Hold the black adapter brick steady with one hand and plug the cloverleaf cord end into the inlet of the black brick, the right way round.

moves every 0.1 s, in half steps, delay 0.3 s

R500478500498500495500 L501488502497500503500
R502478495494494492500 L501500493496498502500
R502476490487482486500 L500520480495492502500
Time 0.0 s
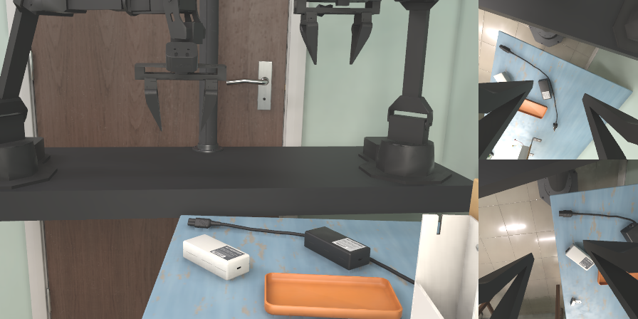C515 R476543463499600501599501512066 L543515484501600501599499512066

R505474481480466478500 L501550462494486501500
R505466472471452469500 L499578444490478498500
R506458464464444463500 L500598430489474496500
R507458462463440460500 L499608424489472496500
R507458462460438459500 L500612421489472496500
R507458462462438458500 L500612419489472496500
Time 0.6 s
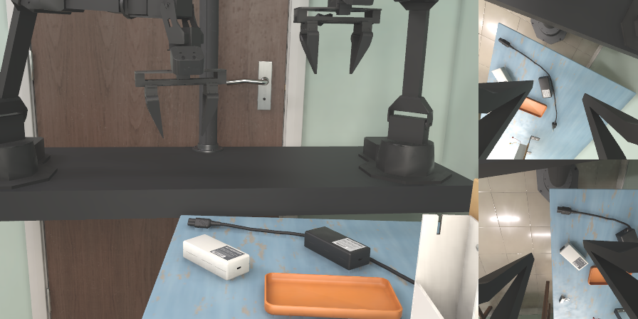C515 R477545460507600494595495532066 L543522478501600497598500520066

R508458464462438458500 L500612419489474496500
R508460464462438458500 L500612419489474496500
R508462464463440460500 L498610420488474499500
R508462464463440460500 L497606418487474499500
R508474464466444462500 L497600423487476499500
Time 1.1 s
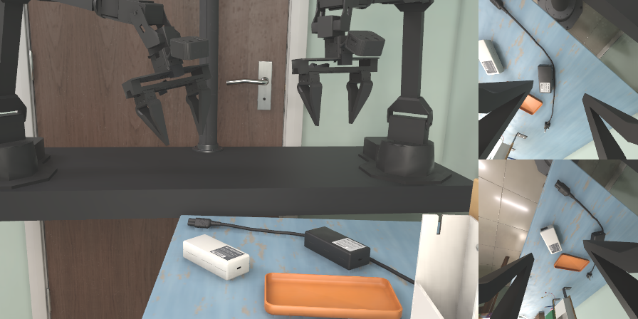C515 R479545453535592482569487572066 L542544463505600491593499538066

R508490464470448467500 L497594429488478499500
R506496469476458471500 L499584444491484500500
R504498474481466478500 L502570460494490501500
R503500481488478483500 L504548474
L503526486497498499500
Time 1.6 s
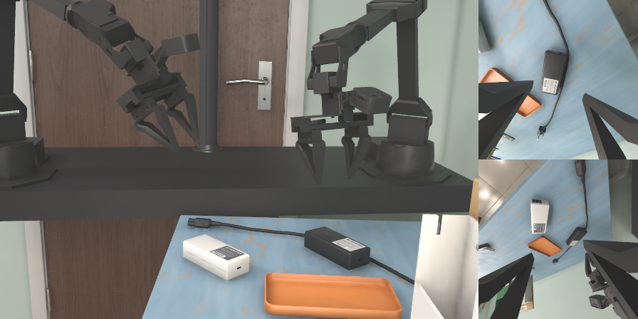C515 R481546447561578485529495596066 L542565450509599486585500553066

hold
hold
L500496496
hold
hold
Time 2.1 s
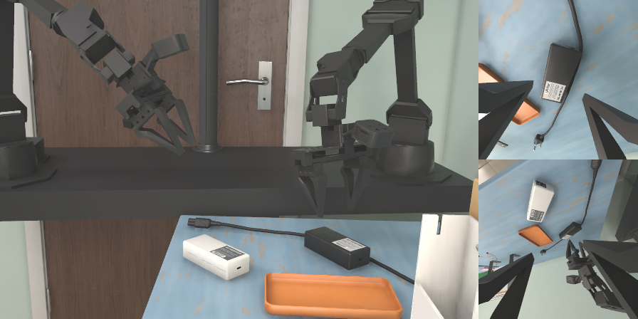C515 R482546444569571489516500599066 L543574446510598486584500555066

L498504495499500503500
L498516495500500504500
L497532493
L500546491502502504500
L502552490
L505550491
L505542491
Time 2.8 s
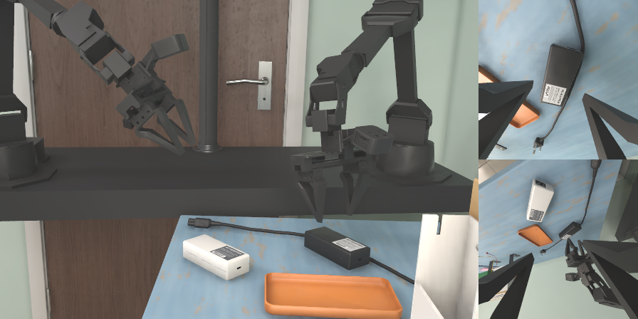C515 R482546444569571489516500599066 L542577446509599486584500555066

L504532494
hold
L502508495
hold
hold
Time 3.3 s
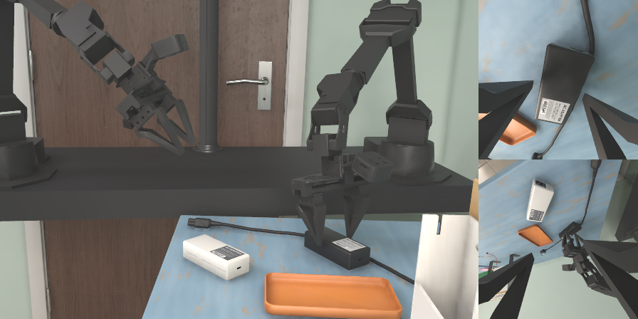C515 R482546444569571489516500599066 L543587445508599487584500554066

hold
L500494496498500501460
L500494496498500501460
L500494496498500501460
L500494496498500501490
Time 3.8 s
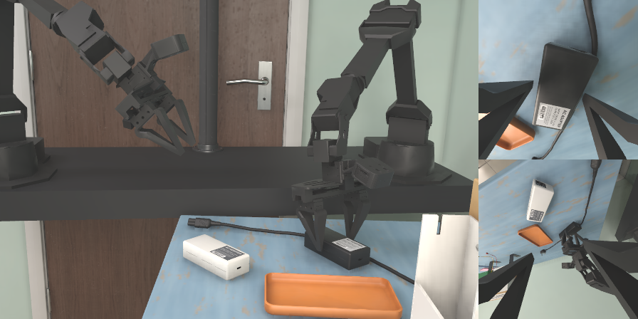C515 R482546444569571489516499599066 L543588445508599487584500554066

L500494496498500501490
L500494496498500501490
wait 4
L497488493496512502500
L494484492496526502500
L489480490495544502500
L486476489495556502500
L483474490495566504500
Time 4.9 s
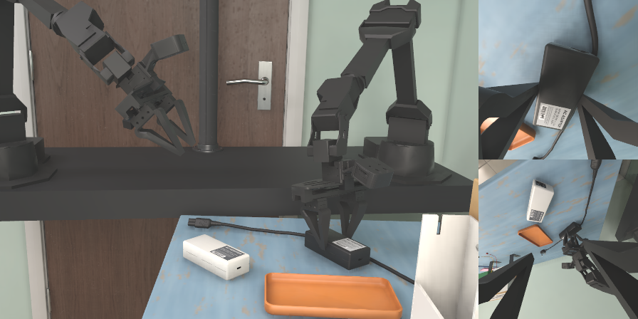C515 R482547444569572489516499599066 L543588445508599487587500550047

L481472491495570504500
L481474491495570504500
L478476490495570504500
L478478490495570502500
L478480490495570502500
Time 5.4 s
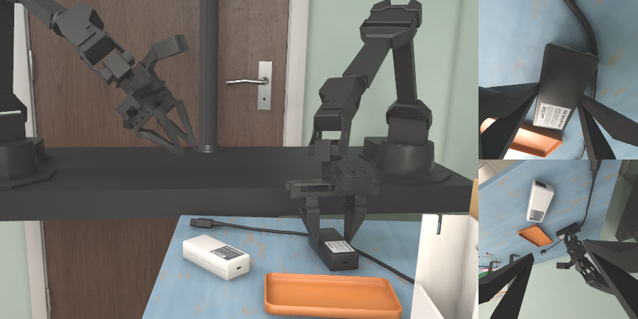C515 R482547444569572489516499599066 L540588443501599485600500509047

L476482491495570502500
L476482491497570503500
L477484488497570503500
L480486485497568503500
L483486486497568503500
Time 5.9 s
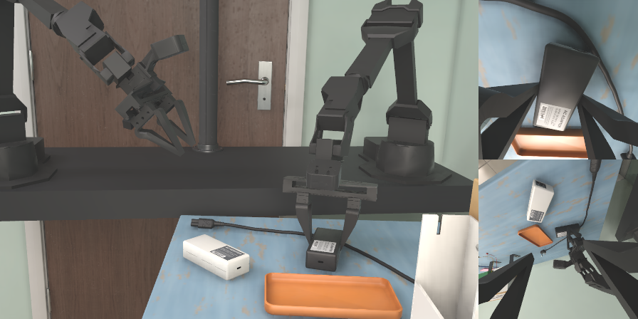C515 R482547444569572489516499599066 L537588443494599486592500460047

L481488486496568502500
L482488488496568502500
L480490489498568501500
L481490491499568503500
L481490491499568503500
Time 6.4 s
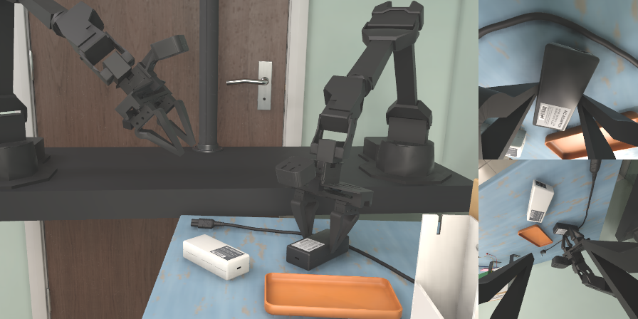C515 R482547444569572489516499599066 L534587442488599490562500421047

L482490493499568503500
L483490492498568501500
L483490492498564501500
L485490491498560501500
L485492491498548501500
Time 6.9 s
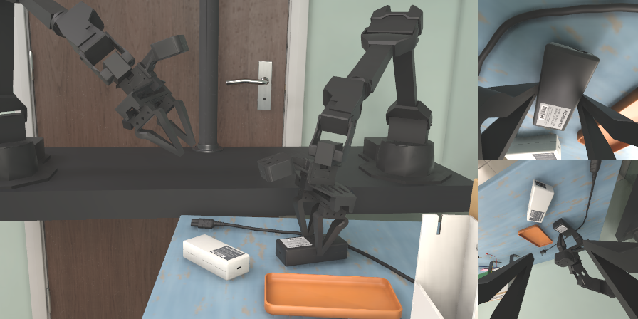C515 R482547444569572489516499599066 L531587441484599497518500402047

L488492492499538503500
L490492493499524503500
hold
hold
L498490495498502501500
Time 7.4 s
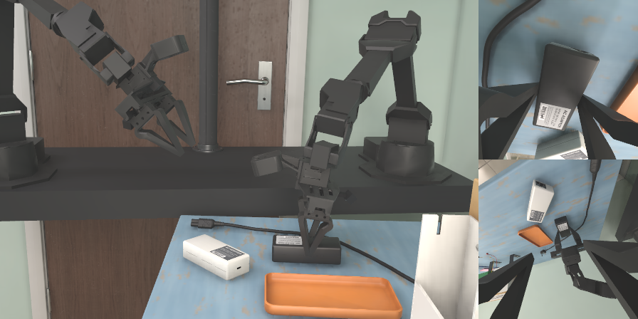C515 R482547444569572489516499599066 L529587441484599502486500401047

hold
hold
L494474492495500504500
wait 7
L494474492495500502518
hold
hold
hold
L495470493
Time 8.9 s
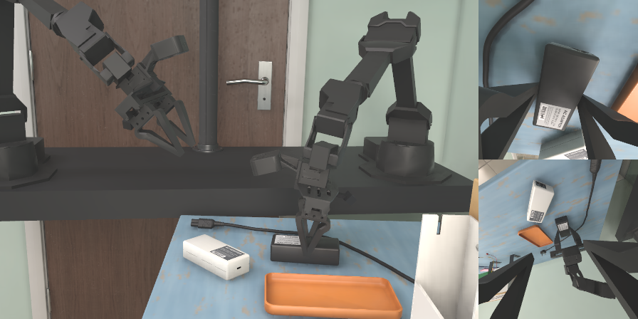C515 R482547444569572489516499599066 L529587441484599503484500401065

L499448494
L502420495496500506500
L496380500497500512500
L478346510493500523500
L442352536491502534500
L412382567491502543487
L390424592495504544500
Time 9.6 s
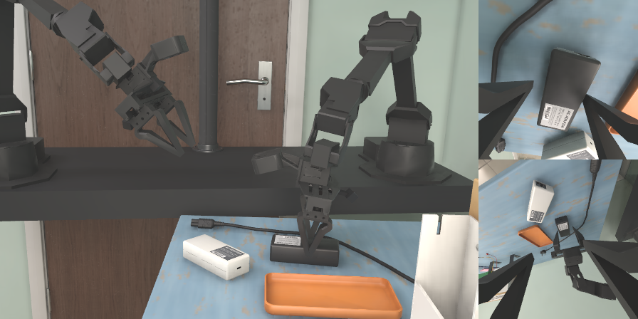C515 R482547444569572489516499599066 L530583442484598506484504401065

L378450601497504543486
L377466602499502542500
L380478601499502542500
L388498593501502537500
L400518581504502533500
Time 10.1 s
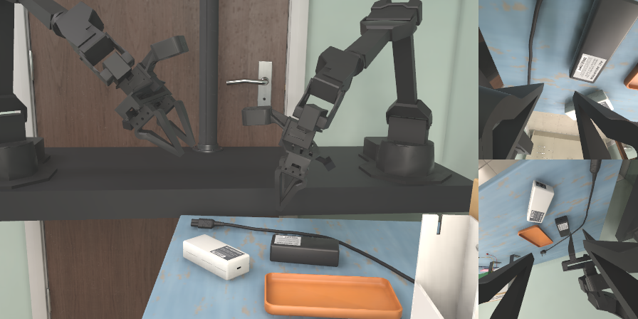C515 R482547444569572489516499599066 L513573456462592508482501402038

L418524558503500527500
L441530535503498521500
L464526518
hold
hold
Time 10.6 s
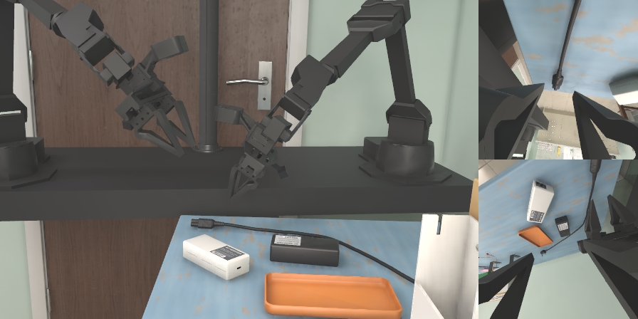C515 R482547444569572489516499599066 L494577472444582511481500402038

hold
hold
L492502497501496502500
L488508492502492504500
L477516488501488506500
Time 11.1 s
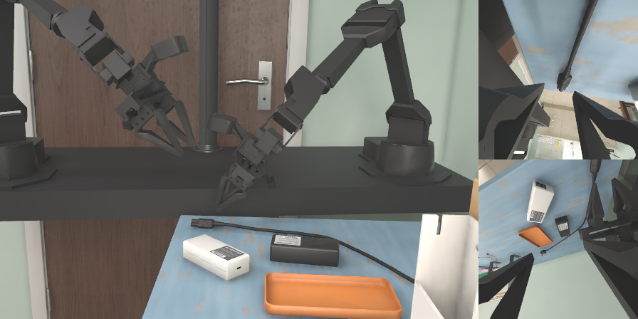C515 R482547444569572489516499599066 L491580474441580511482500402038

L468518486499488507500
L462520488
L463518490498494505500
L466514493
L472510495
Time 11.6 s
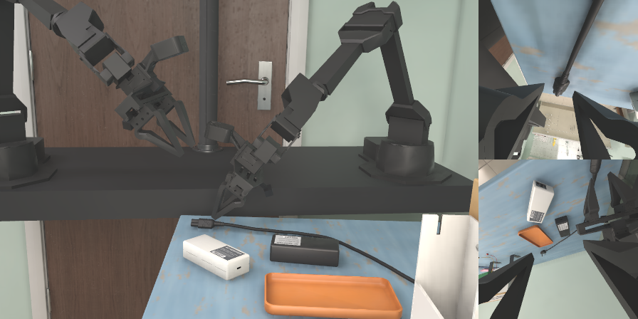C515 R482547444569572489516499599066 L489585472439579508487501401038

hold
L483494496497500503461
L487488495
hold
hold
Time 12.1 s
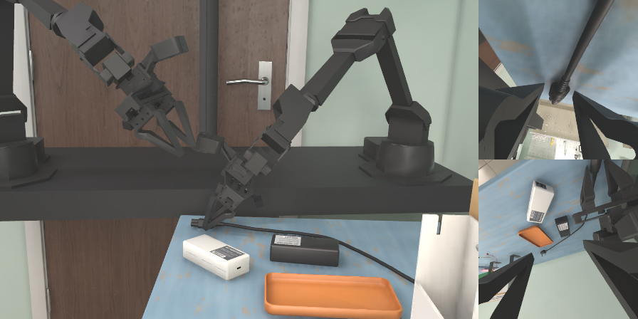C515 R482547444569572489516499599066 L485589472439579508489501401038

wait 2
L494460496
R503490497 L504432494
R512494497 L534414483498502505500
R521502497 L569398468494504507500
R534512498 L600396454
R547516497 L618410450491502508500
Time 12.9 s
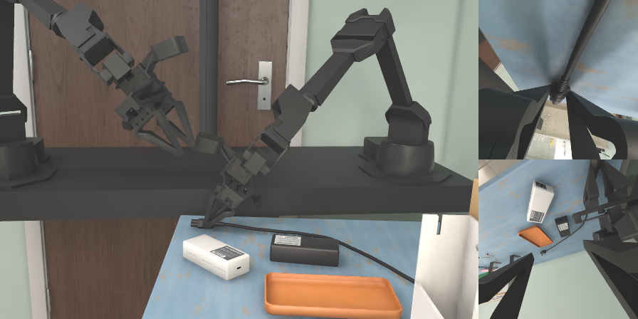C515 R482547444569572489516499599066 L486589473440580509489503401021

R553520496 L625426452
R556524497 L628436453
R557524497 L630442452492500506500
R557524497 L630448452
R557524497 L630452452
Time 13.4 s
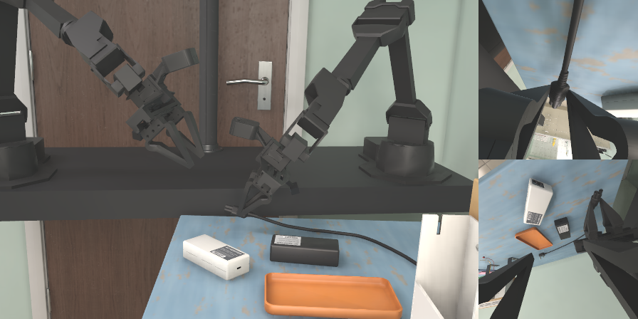C515 R487553444568572490516499599066 L506580466440579510486502401022

R557524497 L630458454493502503500
R557524497496500495500 L630470452495502502500
R557524495 L631482449496502502500
R557524495 L631486445496502502500
R557526495 L629490441
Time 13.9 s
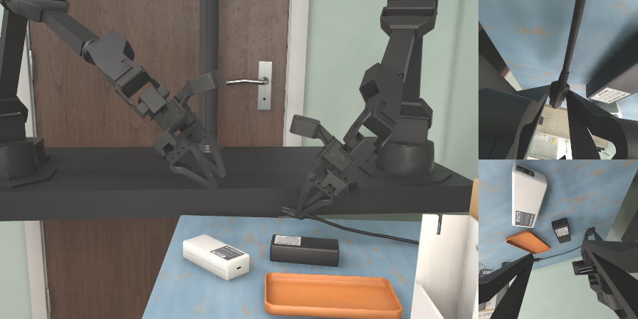C515 R497561444568572490516499599066 L532578459440579511484502401021

R555526496 L621498427496502500500
R555524496 L605510417
R552522495 L566522412
R550518494 L525532417498502501500
R541512495 L487532436
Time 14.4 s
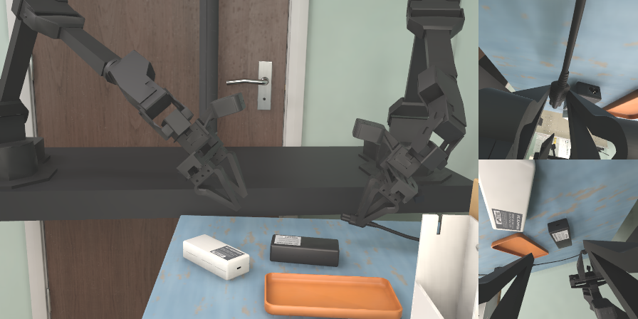C515 R506570444568572489516499599066 L556578449440579511483501402021

R534504494 L468528457496500502500
L467514475
hold
hold
hold
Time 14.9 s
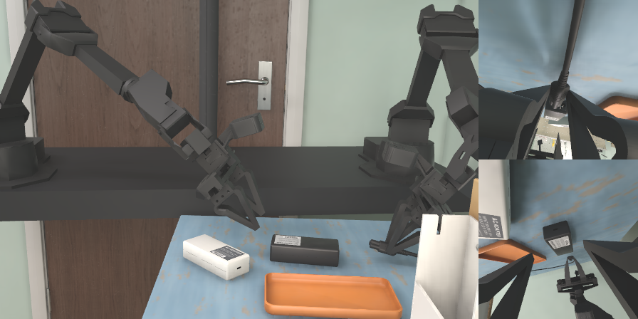C515 R512577444568572489516499599066 L560586437440579512482501402021

hold
hold
hold
hold
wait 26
R514488498496498495500 L488474483490500493500
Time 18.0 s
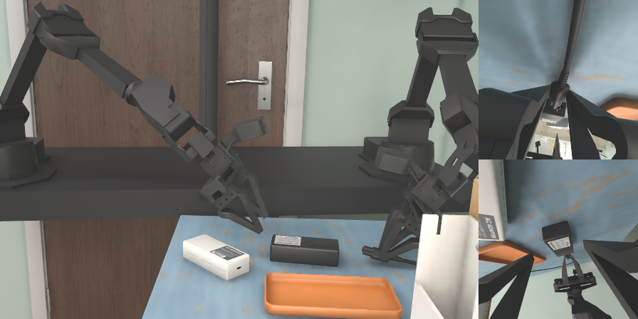C515 R513577444568572489516500599066 L558587436440579511482501402021

R522498499497496497500 L481460478485502485500
R531512497497494497500 L475456474482502479500
R540520496 L475454474480504478500
R544524496 L477454473480502478500
R544522496 L479452472479502481500
R540514496498498496500 L482452473480502485500
R533506496 L483452477
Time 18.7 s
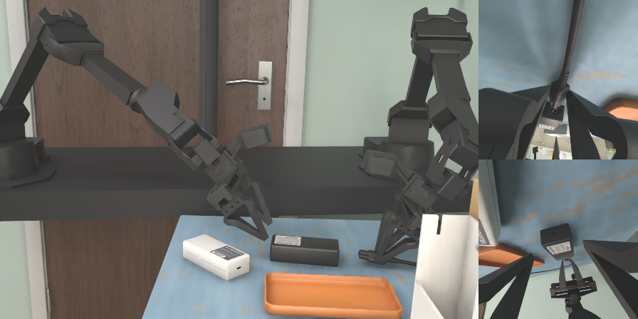C515 R516582444568572490514500599066 L556588436450586510482501402021

L486452478485502496500
L487452480
hold
hold
hold
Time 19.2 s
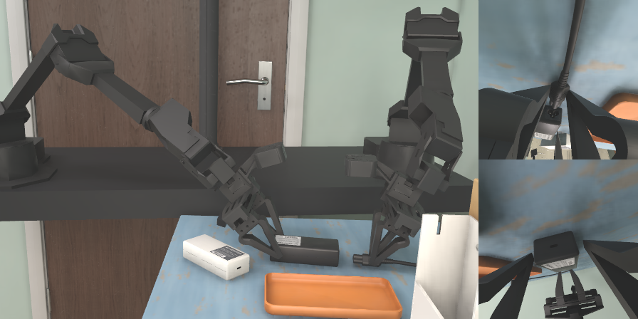C515 R521588443568573491513500599066 L554588435459591508480500402021

R510478498498500496460
R510478498498500496460
R510478498498500496460
R511478500498500495490
R511478500498500495490
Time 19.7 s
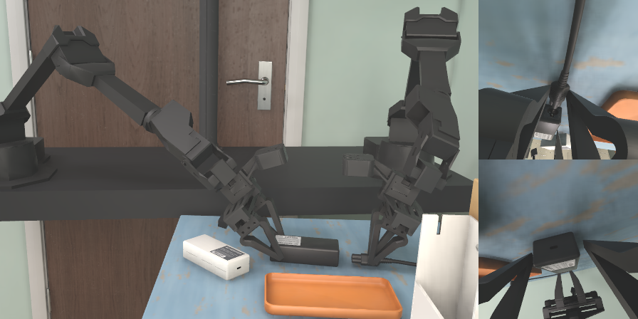C515 R521588443568573491513500599048 L554588434459591508480500402021

R511478500498500495490
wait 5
L485452485
L477450488
L473448488
L473448488
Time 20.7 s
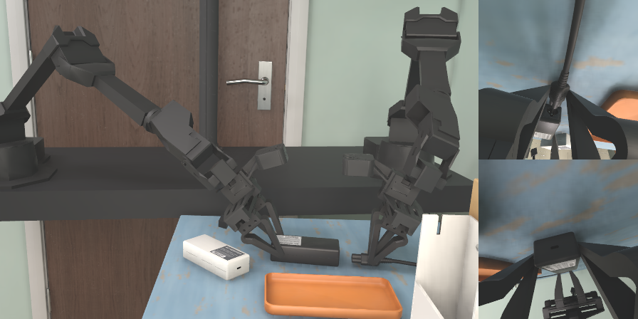C515 R522588443568572491513500599048 L553588434459591508480500402021

L477448486488502503500
L480450485
L486452482
hold
hold
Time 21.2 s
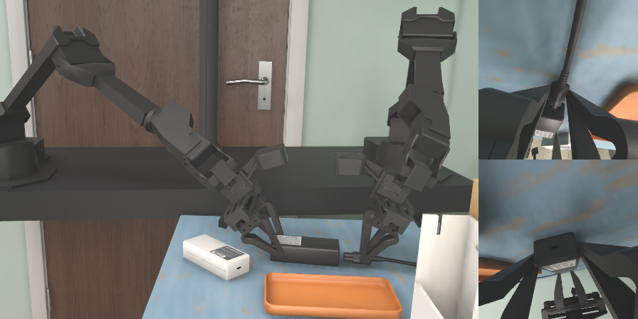C515 R522588443568572491513500599048 L550588435460591508480500402021

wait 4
L491454484
L487452486
L485454487
L483456486
L481458486
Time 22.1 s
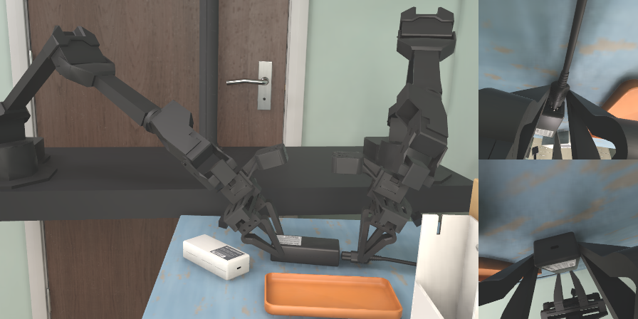C515 R522588443568572491513500599048 L549588435459591508480500402021

L479460487491500504500
L474460490
R508478499498500496500 L469462494
L471464493
hold
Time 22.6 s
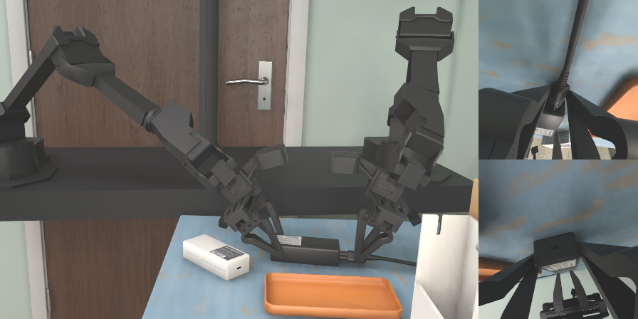C515 R522588443568572491513500599048 L548587436460591508480500402021

hold
R511484504498498496500 L464462498492504506500
R513490510 L451460504492506508500
R518486512 L440458509493508510500
R522482515498498495500 L429458513
R527478517497498493500 L421456519496510511500
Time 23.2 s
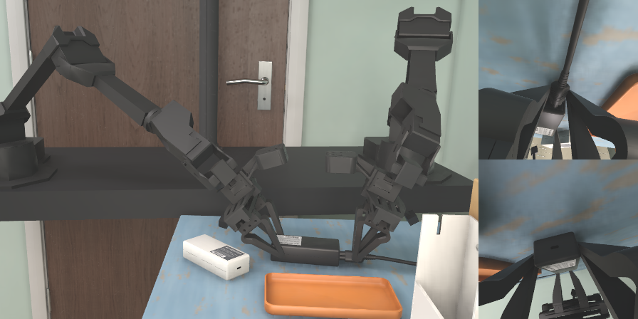C515 R522588443568572491513500599048 L547587436460591508480499402021

R530474519 L410454524495512513500
R534472522496498491500 L402454530
R536470523 L396454532496514515500
R536468523495498489500 L394452533
hold
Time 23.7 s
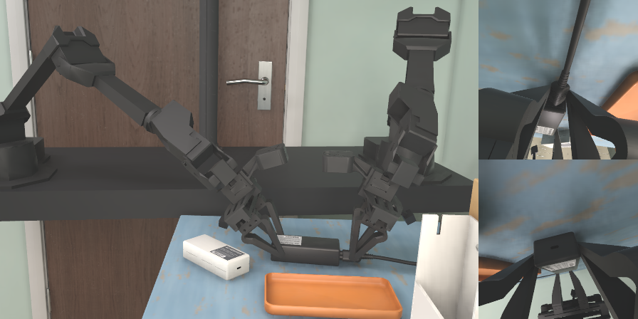C515 R522588443568572491513500599048 L546587436460591507480499402021

L397454534
R532470523 L403454532
R523478518498496495500 L419456520494512511500
R515486513499496498500 L440460509493508510500
R506494508500496500500 L459462501492506506500
R500500504501496502500 L476466491491504504500
R500500504 L489466485491502504500
L496468482490500502500
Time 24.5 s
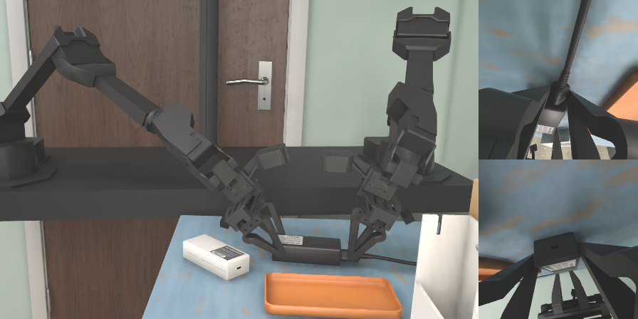C515 R522588443569572491513500599048 L546587436460591508481500402021

L500468480
R502500504501498502500
hold
hold
R508462494497500493500
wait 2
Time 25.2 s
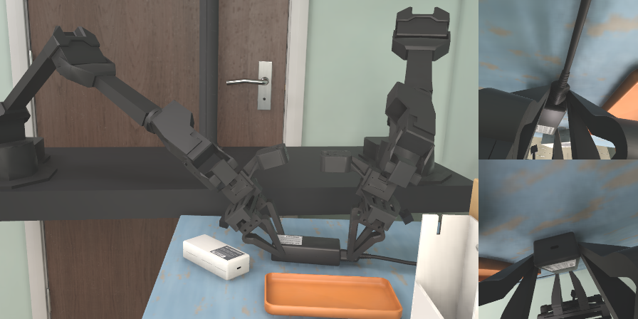C515 R522588443568573491513500599048 L546587436460591508480500402021

hold
R504480500497500499518 L499468483491500504522
R502496504500498500500
R500498504 L500468485493500503500
R500490504 L498464486
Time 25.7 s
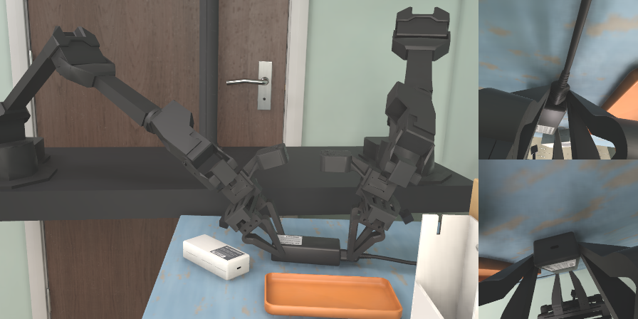C515 R522588443569572491513500599048 L545587436460591507480499402021

R496448500498500496500 L499438487493498503500
R488402497494502492500 L506410489
R468358501 L522378495
R447328508492502486500 L538352501489500505500
R432326514 L552348510
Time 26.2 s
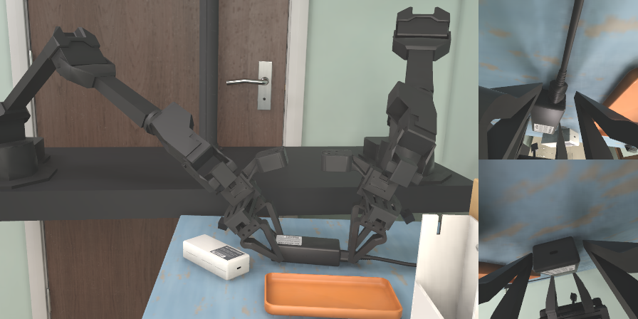C515 R521590444567574493512499599066 L546587436460591508480500402043

R422348521 L559362520490500502500
R431378522 L555382522
R444400518 L546402519
R465418509 L530424513
hold
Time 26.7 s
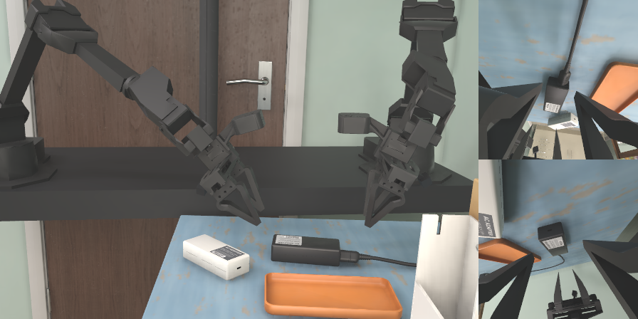C515 R509572448568573492512500599066 L554569439460591508481500402043

hold
hold
hold
R502448495
hold
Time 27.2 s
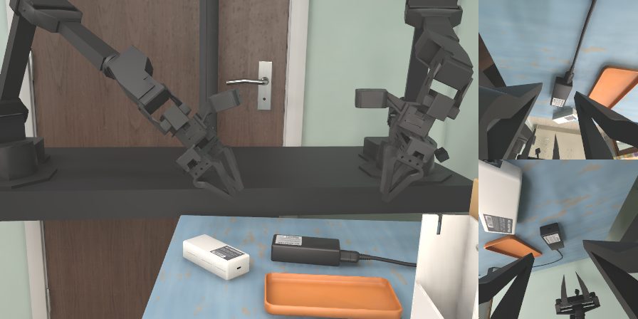C515 R503567450568572492512500599066 L558563441460591508481500402043

hold
hold
hold
hold
hold
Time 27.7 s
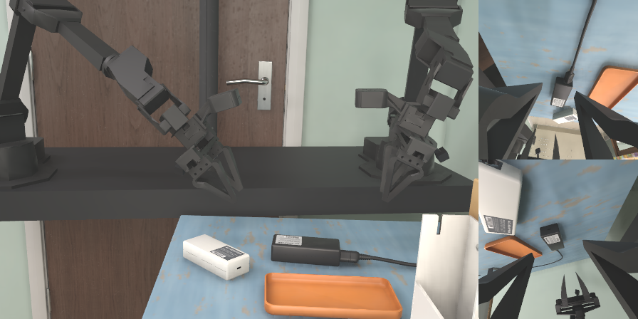C515 R502567450568572492512500599066 L558563441460591508481500402043

hold
hold
hold
hold
hold
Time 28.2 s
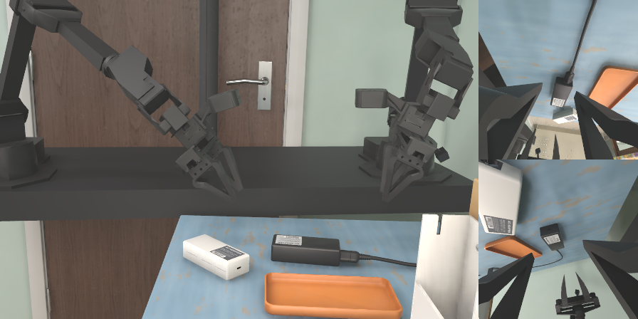C515 R502567450568572492512500599066 L558563441460591508481500402043

done
